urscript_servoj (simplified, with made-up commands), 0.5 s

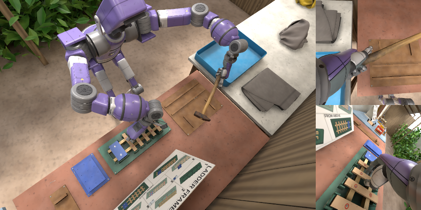R joints 143 23 -115 86 89 -107 143, 560 -179 855, -8 -1 -100, 4 -100 1, 13, tips 15 35 123, 23 63 125, 6 63 125, -10 43 56. L joints 144 64 -106 71 114 -87 39, 535 363 907, -44 -56 -70, -72 -25 65, 0, tips 64 -97 79, 22 -38 63, 5 -41 52, -12 -41 47. Torso joints 278. Base. Camera 781 -295 1770, -30 31 -90, 60 79 8
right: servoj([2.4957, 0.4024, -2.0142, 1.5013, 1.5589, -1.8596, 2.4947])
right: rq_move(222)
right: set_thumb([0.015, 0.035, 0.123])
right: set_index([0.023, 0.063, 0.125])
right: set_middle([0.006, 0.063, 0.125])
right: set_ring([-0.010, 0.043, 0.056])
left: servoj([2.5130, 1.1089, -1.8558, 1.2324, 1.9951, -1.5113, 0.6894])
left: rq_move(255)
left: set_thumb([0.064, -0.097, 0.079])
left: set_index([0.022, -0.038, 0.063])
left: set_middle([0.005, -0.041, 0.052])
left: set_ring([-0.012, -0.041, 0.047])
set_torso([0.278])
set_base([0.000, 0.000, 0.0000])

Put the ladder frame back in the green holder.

right: servoj([2.5022, 0.3979, -2.0424, 1.5070, 1.5688, -1.8340, 2.5024])
right: rq_move(255)
right: set_thumb([0.016, 0.055, 0.115])
right: set_index([0.022, 0.052, 0.121])
right: set_middle([0.006, 0.053, 0.120])
left: servoj([2.5118, 1.1184, -1.8502, 1.2358, 2.0054, -1.5034, 0.6828])
left: set_thumb([0.064, -0.095, 0.080])
left: set_index([0.022, -0.039, 0.058])
left: set_middle([0.005, -0.045, 0.052])
left: set_ring([-0.012, -0.042, 0.046])
